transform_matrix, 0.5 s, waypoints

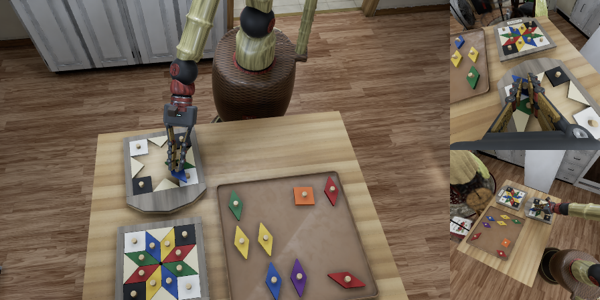R 631 -203 94, 73 -3 -68, -4 -100 0, 13. Base. Camera 1160 16 1025, -54 -7 -84, -11 99 -1
matrix: 0.684 -0.039 0.729 0.631 -0.030 -0.999 -0.026 -0.203 0.729 -0.004 -0.684 0.094; gripper: 0.013
base: 0.000 0.000 0.000

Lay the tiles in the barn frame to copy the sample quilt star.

matrix: 0.701 -0.090 0.707 0.624 -0.060 -0.996 -0.068 -0.232 0.711 0.005 -0.704 0.080; gripper: 0.000
